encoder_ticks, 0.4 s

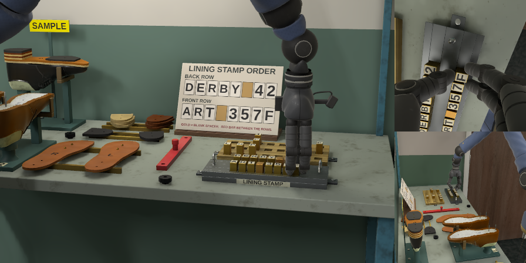R joints 6 133 -57 106 -30 28 -82, 335 -898 851, 5 -1 -100, -100 -1 -5, 14, tips 0 -19 177, 15 16 177, -15 19 178. Torso joints 531. Base. Camera -1084 -784 1294, 96 7 -25, 7 -100 -1
2115,3556,1396,3259,1702,2367,1113,14,0,-19,177,15,16,177,-15,19,178,531,0,0,2048

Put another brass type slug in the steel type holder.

2115,3580,1410,3262,1687,2390,1119,21,0,-23,177,15,21,177,-15,22,178,531,0,0,2048
